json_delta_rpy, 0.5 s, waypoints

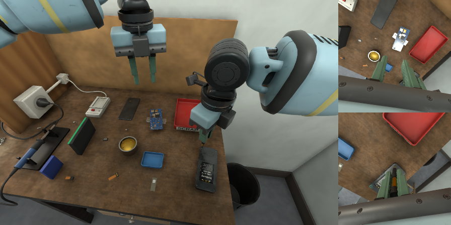R 488 -55 79, 0 0 -100, 79 -61 0, 12. L 567 122 196, 0 0 -100, 35 -94 0, 32. Base. Head 8 45. Camera 236 11 410, 70 10 -71, 14 -99 0

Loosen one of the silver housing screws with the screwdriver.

{"right": {"position": {"x": 0.2, "y": -1.0, "z": 9.0}, "rotation": {"roll": -0.2, "pitch": 0.5, "yaw": -28.4}, "grip": 0.00}, "left": {"position": {"x": 0.4, "y": -0.1, "z": 0.1}, "rotation": {"roll": -0.1, "pitch": 0.0, "yaw": 0.1}}}
